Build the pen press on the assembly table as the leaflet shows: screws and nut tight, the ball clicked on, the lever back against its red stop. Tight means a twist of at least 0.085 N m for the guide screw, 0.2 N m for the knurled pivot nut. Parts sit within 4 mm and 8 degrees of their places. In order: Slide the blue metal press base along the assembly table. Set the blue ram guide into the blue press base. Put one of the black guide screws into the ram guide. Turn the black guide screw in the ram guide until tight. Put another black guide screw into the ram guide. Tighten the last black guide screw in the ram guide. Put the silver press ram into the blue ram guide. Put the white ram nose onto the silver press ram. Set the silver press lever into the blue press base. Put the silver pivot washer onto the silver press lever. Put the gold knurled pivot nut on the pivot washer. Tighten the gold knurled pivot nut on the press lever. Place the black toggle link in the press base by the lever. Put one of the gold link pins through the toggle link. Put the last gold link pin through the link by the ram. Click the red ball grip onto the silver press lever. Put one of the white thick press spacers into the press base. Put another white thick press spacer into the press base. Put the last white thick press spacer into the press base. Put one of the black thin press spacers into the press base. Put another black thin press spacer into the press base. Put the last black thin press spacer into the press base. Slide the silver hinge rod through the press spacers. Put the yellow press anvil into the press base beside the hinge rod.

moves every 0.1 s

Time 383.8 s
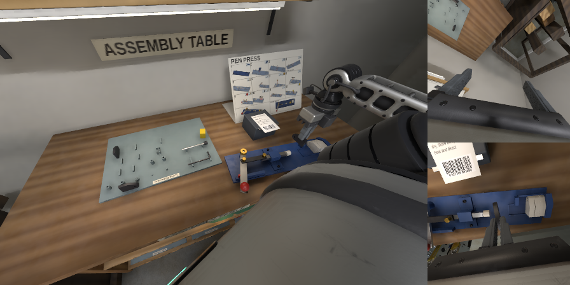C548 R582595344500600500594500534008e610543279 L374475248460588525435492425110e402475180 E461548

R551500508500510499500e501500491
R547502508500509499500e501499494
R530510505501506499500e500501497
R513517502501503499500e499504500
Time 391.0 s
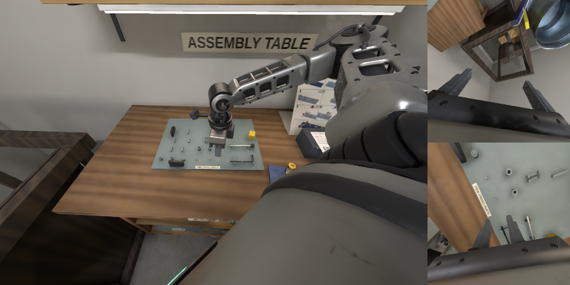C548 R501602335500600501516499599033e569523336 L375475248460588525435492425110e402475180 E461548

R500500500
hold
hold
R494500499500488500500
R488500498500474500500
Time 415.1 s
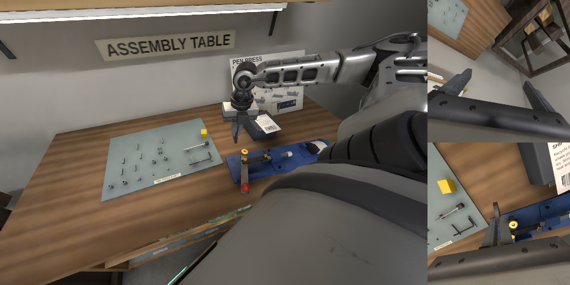C548 R520595349499600501600501509008e585525326 L374476248460588525435492425110e402475180 E461548

R551500483499498499500
R552500483500498499500
R552500484500497500500e535526446
R552501486e528525445
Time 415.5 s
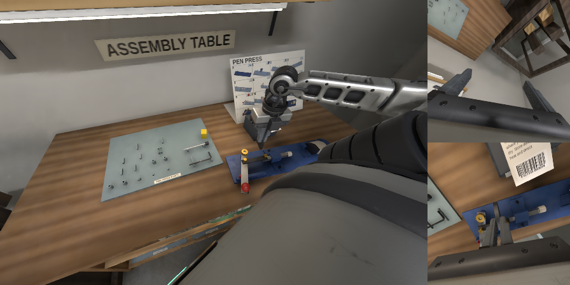C548 R543595341499600501599501513008e603536305 L374476248460588525435492425110e402475180 E461548

R553501492499498499500e520518450
R554500497500497499500e514513453
R554500503500497499500e509510461
R554501506500498499500e506505469
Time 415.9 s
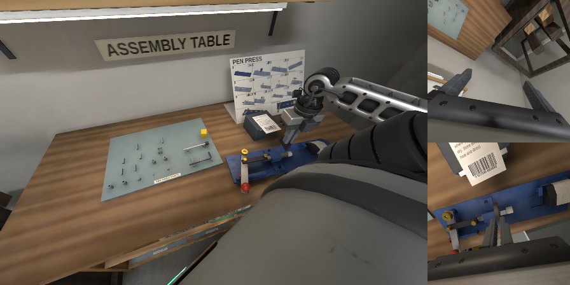C548 R567595340500600500599500517008e609542284 L374476248460588525435492425110e402475180 E461548

R554500508500498500500e504501475
R553500509500497500500e502501482
R551501509500497499500e501501488
R546503508500498499500e501500492
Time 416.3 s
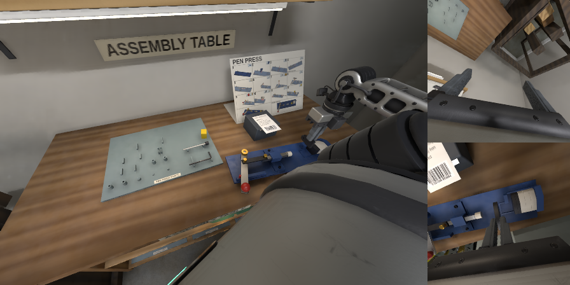C548 R590596343500600500598500520008e610543275 L374476248460588525435492425110e402475180 E461548

R530510505e500501497
R514517503
R504512502
R501504501
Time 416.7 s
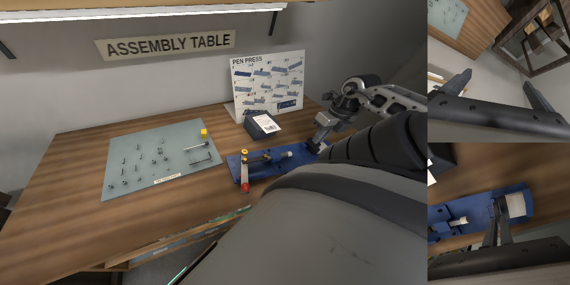C548 R596601345500600500598500521008e610544274 L374476248460588525435492425110e402475180 E461548

R499500500500499500500
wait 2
R500500500
hold
R500501501
R500502502
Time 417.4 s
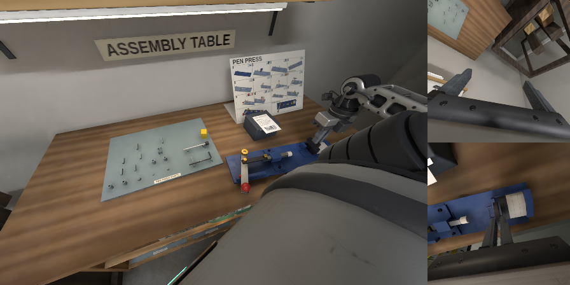C548 R596601345500600500598500522008e610543274 L374476248460588525435492425110e402475180 E461548

R500505502500501500500
R500508501
R501508501
R502504501
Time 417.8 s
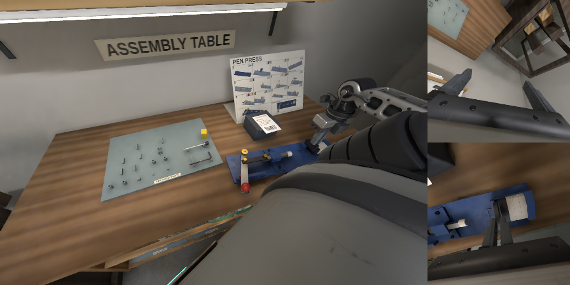C548 R596604345500600500598500521008e610544275 L374476248460588525435492425110e402475180 E461548

R502502501
R501503500
R500505499
R500508499
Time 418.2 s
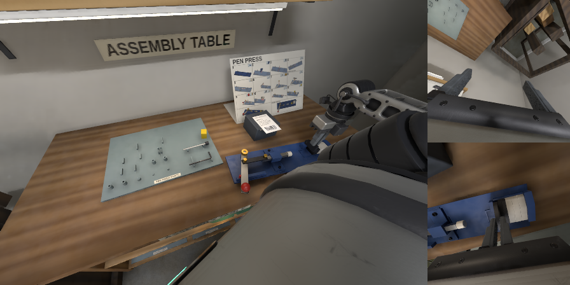C548 R596605345500600500598500521008e610544275 L374476248460588525435492425110e402475180 E461548

R500509500
R500509500e499505500
R500507500
R500504500
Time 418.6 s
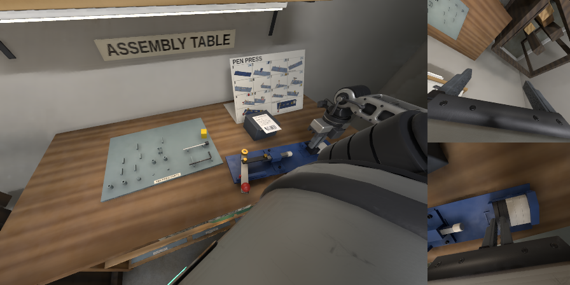C548 R596609345500600500598500521008e610545275 L374476248460588525435492425110e402475180 E461548

hold
hold
R500500500500500500510
R500500500500500500505
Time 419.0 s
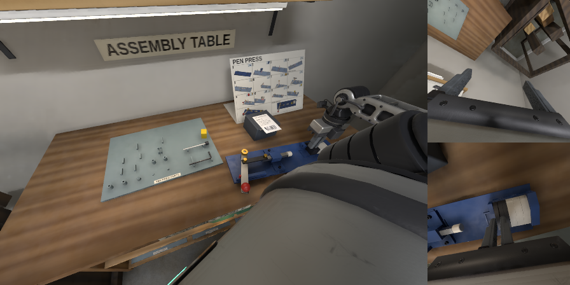C548 R596609345500600500598500521018e610545275 L374476248460588525435492425110e402475180 E461548

hold
hold
hold
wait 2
R497488499500498500500
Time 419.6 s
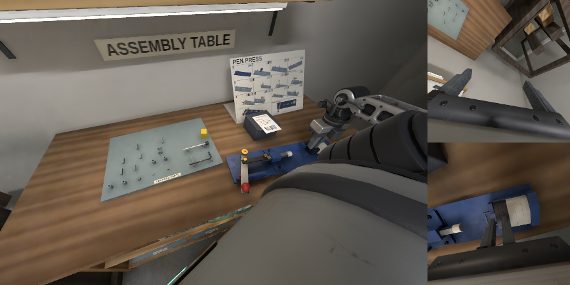C548 R596609345500600500598500521013e610545275 L374476248460588525435492425110e402475180 E461548

R491477497500495500527
R475483491500486500500e501497496
R458494485500477501500e500500498
R449499482500474501500e500498502
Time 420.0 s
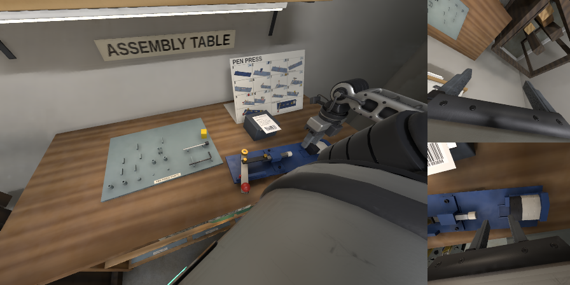C548 R586603342499600500591500541040e610544274 L374476248460588525435492425110e402475180 E461548

R448500481500473500500e500496507
R448500482500472500500e499497514
R447500483500472501500e498496521
R446500488500473501500e495493533
